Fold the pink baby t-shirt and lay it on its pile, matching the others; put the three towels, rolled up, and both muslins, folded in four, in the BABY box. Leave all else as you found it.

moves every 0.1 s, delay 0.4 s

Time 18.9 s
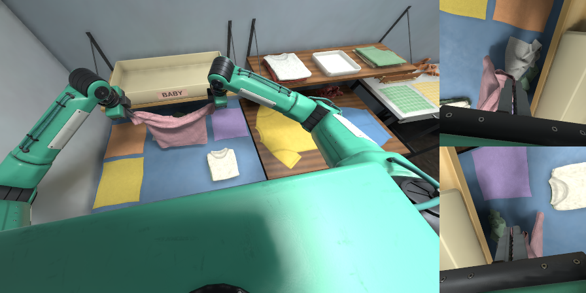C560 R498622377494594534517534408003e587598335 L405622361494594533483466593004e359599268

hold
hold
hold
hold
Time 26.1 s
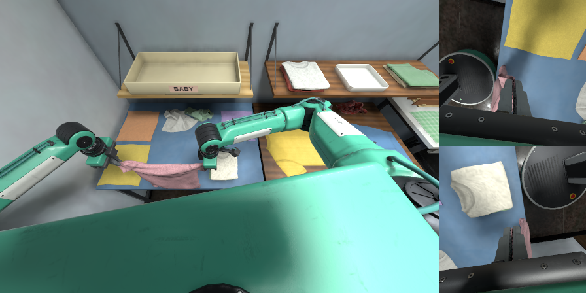C560 R492650316501600502499502400003e581597338 L390651317500600502500498600004e345589234

R501519521502500501500 L501518522503500500500
R501518521503500501500 L501517522
R502518521 L501518521502500500500
R501518521502500500500 L501518521502500501500
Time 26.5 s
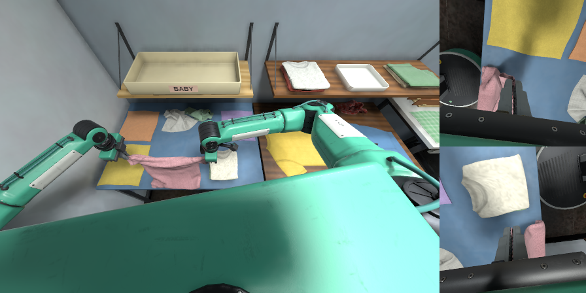C560 R492659328501600506499506400003e583598336 L390660328500600505500495600004e349598241

R501518521502500500500 L501517521503500501500
R501518521502500500500 L501517522
R501518522502500501500 L501517522502500500500
R501518523502500501500 L502517522502500500500
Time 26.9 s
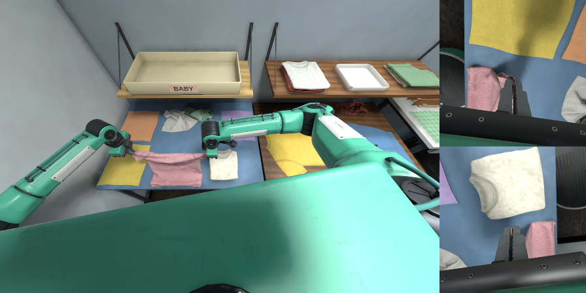C560 R492667338500600508499508400003e584600335 L390668338501600508500492600004e354604247

R501519524502500500500 L501518523503500500500
R501520524503500500500 L501519524
R501520525503500500500 L501520526503500501500
R501520526503500500500 L501519526503500501500
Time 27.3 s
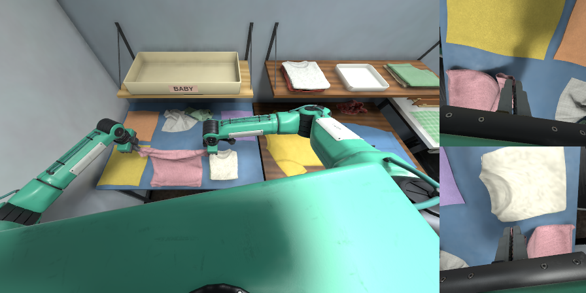C560 R492676347500599511499511401003e583602334 L391677348501599511500489599004e359609254

R501519526e489502501 L501518525
R501519525502500501500e489502501 L501518525502500500500
R501517524502500501500 L501517524
R501516521 L501515522502500501500
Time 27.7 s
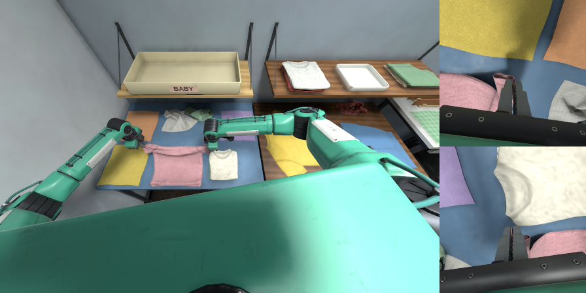C560 R492685359501599514500514401003e580604334 L391686359500599514500486599004e366614261

R501514520501500500500 L501514520
R501513519 L501512519
R501511518 L501511517
R500510516 L501509516
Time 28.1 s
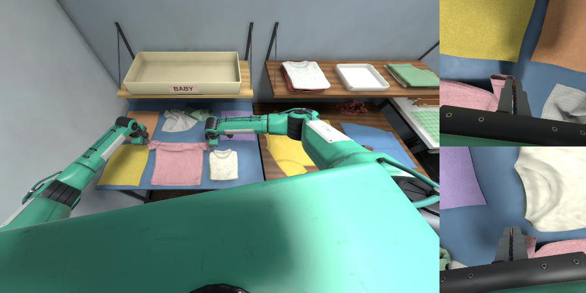C560 R492693370500599516499516401003e575605334 L391694370501599516500484599004e374617271

R501509515 L501508515
R501507512 L501506513
R501504507 L501503507
hold
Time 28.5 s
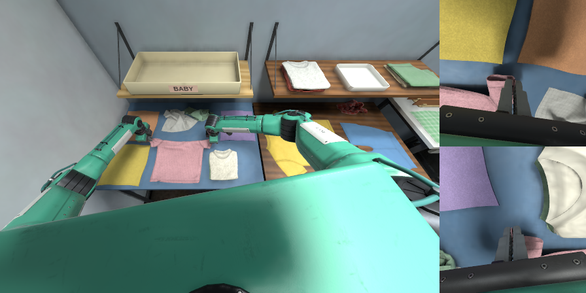C560 R492699378500599517499517401003e570607333 L391700379500599517500483599004e382618279

hold
L500499498
hold
hold
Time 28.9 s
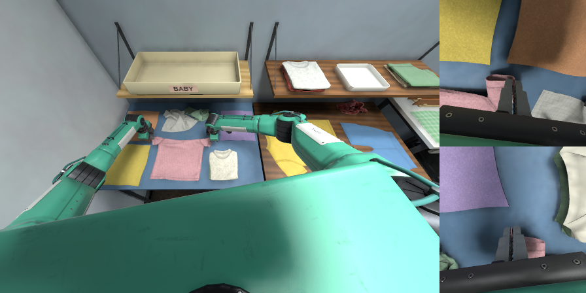C560 R492702383500599517499517401003e566608332 L391703384500599517500483599004e389617286

hold
hold
R500490500503500500500 L501490500503500500500
R499482502505500500500 L502482501505500500500
R500479504506500500500 L502479503506500500500
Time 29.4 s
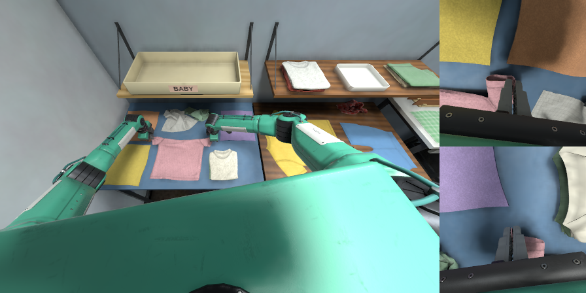C560 R492702383500599517499517401003e566608333 L391703384500599517500483599004e389617286

R500480505506500500500 L502480505506501500500
R500481507507500500500e503490506 L502480506506501500500
R500481508507500500500 L502480507507500500500
R500480510507500500500 L502480509508500500500
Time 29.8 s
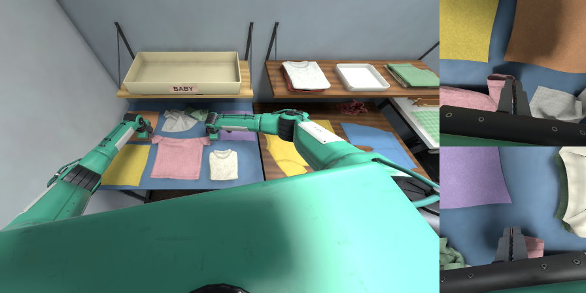C560 R492698384500598522499522402003e568607333 L391699384500598522500478598004e386617284

R500480512508500500500 L502479511508500500500
R499481514508500500500 L502479513508500500500
R499482515508500500500 L502481514508500500500
R500488510 L502488509505500500500
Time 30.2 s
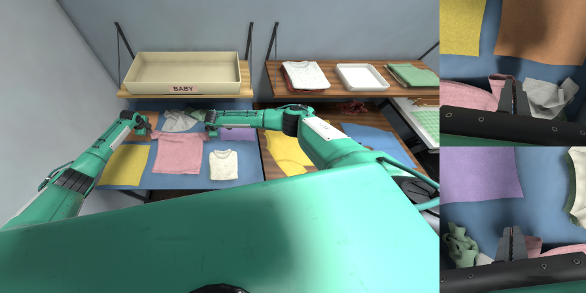C560 R491689387500595531499531405003e571603336 L392690388500595531501469595004e382616280

R501496503502500500500 L501495502502500500500
hold
hold
hold
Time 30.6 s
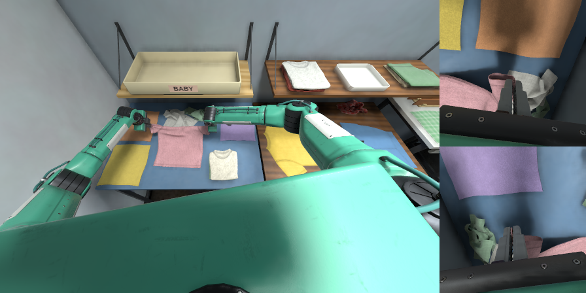C560 R491682394501591542499542409003e572600337 L392683394500591542501458591004e380615279

hold
hold
hold
hold
